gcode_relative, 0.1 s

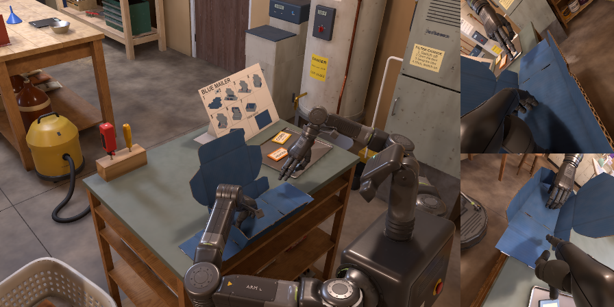R 540 -303 932, -4 -20 -98, 15 97 -20, 49, tips 25 83 87, 26 143 98, 5 152 104, -9 28 89, -21 38 103. L 528 32 876, 11 1 -99, -20 98 -1, 84, tips 15 3 124, 21 -96 125, 4 -96 125, -13 -96 122, -28 -97 106. Base. Camera -187 827 1874, 59 -59 -55, -70 -71 2

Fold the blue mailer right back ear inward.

T1 G91 G1 X7.1 Y-0.7 Z-3.6 A-0.4 B-0.1 C0.0 S51.4
T1 M100 (thumb) 0.0 0.5 -1.0
T1 M100 (ring) -0.2 0.3 -1.2
T1 M100 (little) 0.4 -0.4 -1.0
T2 G91 G1 X0.0 Y0.0 Z0.0 A0.0 B0.0 C0.0 S80.8
T2 M100 (thumb) 0.2 -1.3 0.3
